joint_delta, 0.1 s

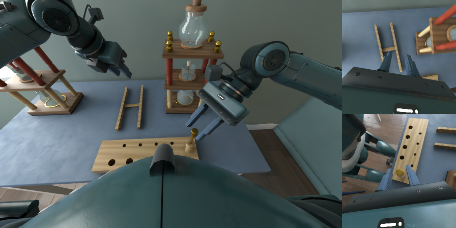R joints 77 56 -66 132 119 -73 -41, 271 -79 166, -28 58 -77, 90 44 1, 38. L joints 91 47 -69 117 78 -89 48, 478 146 220, 47 -18 -86, -34 -94 0, 36. Torso joints 229. Base. Head -3 50. Camera 106 -4 432, 64 -3 -77, -5 -100 0

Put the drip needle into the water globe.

R503505483502494511492500 L499500499501499501500500 T501
